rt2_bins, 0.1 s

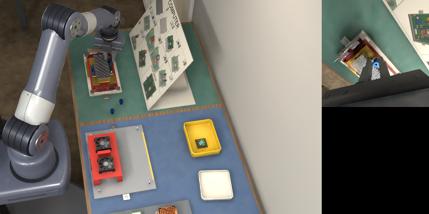R 382 427 878, 0 0 -100, 91 -41 0, 20. Base. Camera 236 -845 2269, 17 57 -80, 98 -21 6

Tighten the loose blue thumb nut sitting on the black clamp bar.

0 127 128 128 128 128 173 209 128 128 128
